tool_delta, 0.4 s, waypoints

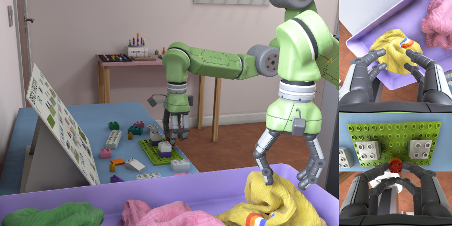R 30 419 1114, 1 100 0, -31 1 95, 24, tips 18 -19 146, 18 21 146, -18 5 141, -18 -5 141. L 224 310 638, 0 100 0, -97 0 24, 42, tips 18 29 147, 18 -29 147, -18 -29 147, -18 29 147. Base. Camera 460, 1 29 96, 100 -3 0

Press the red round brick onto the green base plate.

R500499502500500500485t500530484i500458476m500476485r500524485 L500500500500500500499t500500500i500501500m500501500r500499500 B500500500
